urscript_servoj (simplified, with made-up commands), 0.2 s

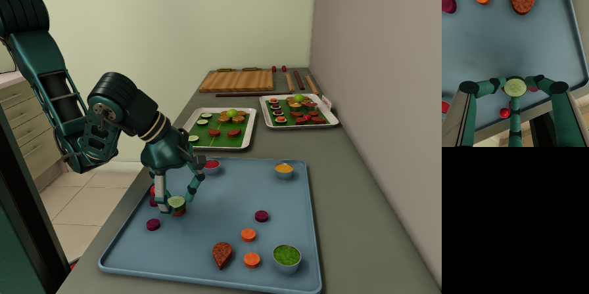R joints 62 24 112 37 -110 140, 329 -335 58, 0 0 -100, -100 1 0, 39, tips 0 -28 152, 24 14 152, -24 14 152. Torso joints 585. Base. Camera 287 -838 427, 25 85 -46, 95 -32 -6
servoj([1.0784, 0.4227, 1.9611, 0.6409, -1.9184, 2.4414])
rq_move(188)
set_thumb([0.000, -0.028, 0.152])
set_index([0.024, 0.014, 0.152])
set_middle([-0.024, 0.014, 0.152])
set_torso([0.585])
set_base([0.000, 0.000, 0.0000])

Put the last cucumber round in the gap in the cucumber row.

servoj([0.9491, 0.3617, 2.1122, 0.6394, -1.9743, 2.5234])
rq_move(213)
set_thumb([0.000, -0.023, 0.150])
set_index([0.017, 0.010, 0.150])
set_middle([-0.017, 0.009, 0.150])
set_base([0.000, 0.000, 0.0004])
